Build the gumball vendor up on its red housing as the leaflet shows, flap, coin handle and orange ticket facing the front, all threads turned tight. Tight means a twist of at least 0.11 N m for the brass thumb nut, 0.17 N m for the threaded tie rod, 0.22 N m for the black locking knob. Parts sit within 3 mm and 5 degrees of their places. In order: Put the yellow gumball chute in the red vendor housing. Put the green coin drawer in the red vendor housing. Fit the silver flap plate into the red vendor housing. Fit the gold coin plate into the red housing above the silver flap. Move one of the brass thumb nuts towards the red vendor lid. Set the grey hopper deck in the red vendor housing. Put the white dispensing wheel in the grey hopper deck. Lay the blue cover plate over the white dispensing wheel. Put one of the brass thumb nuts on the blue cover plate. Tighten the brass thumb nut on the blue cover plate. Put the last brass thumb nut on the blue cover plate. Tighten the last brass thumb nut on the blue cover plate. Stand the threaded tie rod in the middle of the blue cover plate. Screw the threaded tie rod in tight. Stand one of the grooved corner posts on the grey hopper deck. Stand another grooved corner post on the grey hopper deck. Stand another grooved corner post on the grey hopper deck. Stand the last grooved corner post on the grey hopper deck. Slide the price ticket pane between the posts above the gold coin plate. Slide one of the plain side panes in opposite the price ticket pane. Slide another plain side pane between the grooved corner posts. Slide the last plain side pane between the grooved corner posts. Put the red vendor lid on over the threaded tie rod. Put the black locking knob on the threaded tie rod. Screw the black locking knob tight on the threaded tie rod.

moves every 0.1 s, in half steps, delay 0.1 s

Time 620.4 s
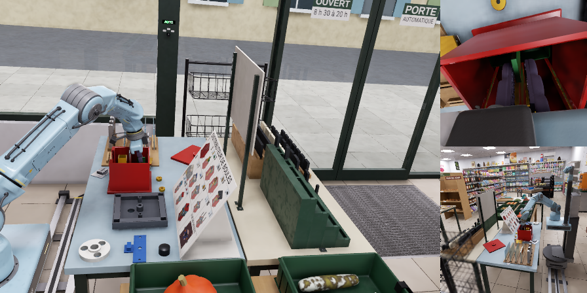C525 R438685593521598503518500402014e408605518

R500428503
R496410501498494501500
R483404502497478505500
R474418504494462511500
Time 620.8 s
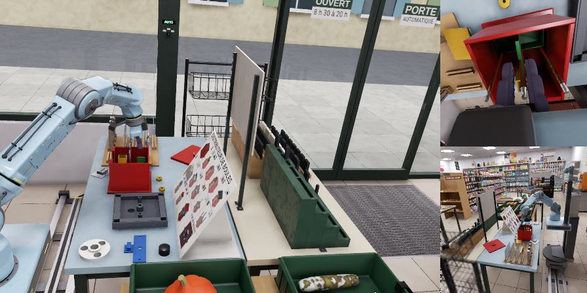C525 R437667594520598504524499403014e405599515

R466450503489448515500
R460480506486440517538
R459494504486438517500
R459500504486436517500
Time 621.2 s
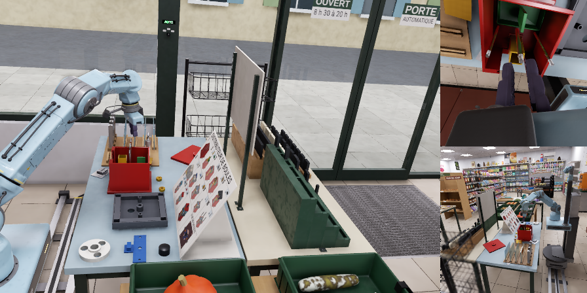C525 R429660595507600500562496422024e405600516

R457504503486436517500
R459504501485438513500
R460502500482438510500
R462502499480438507500
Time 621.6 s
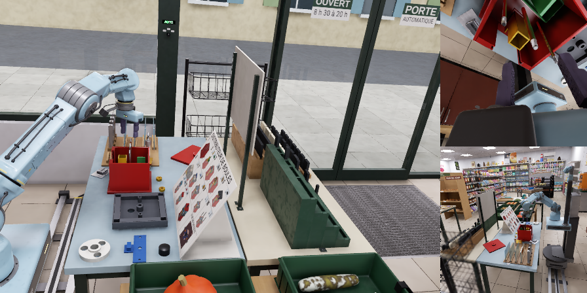C525 R419660595499599488592496460052e403605521

R463502497480438504500
R462502496479438503500
R462502496477438501500
R465502499479438500500
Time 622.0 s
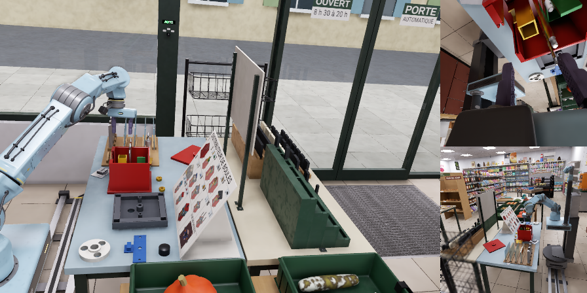C525 R412661595504597475600496501052e397609526

R465500499479436497500
R467500502481438493500
R470500508481436490500
R469500511482436489500
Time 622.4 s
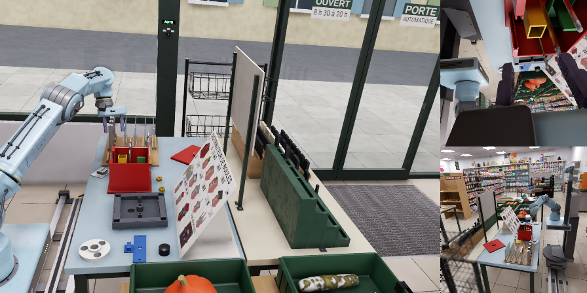C525 R404661595525590465585496552052e385610532

R468502512484438485500e463490503
R469512513486440483500
R471530515485440486500
R475550514487448488500
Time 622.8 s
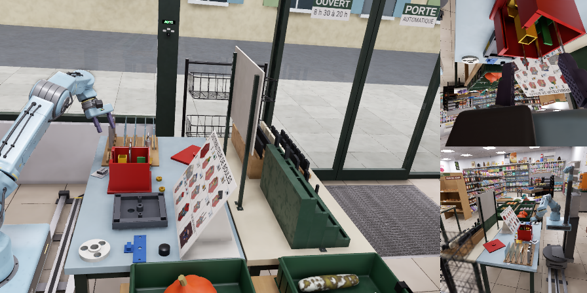C525 R397664598549582472552498585052e377608532

R482566510492462491500
R490576506495476494500
R494580502497488497500
R498578501499496498500
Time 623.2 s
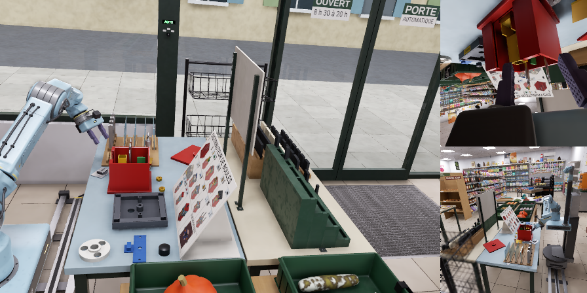C525 R394679600559578479534500594052e376612534

R500578500500498500500
R500578500e516540515
R500578500
R503568500
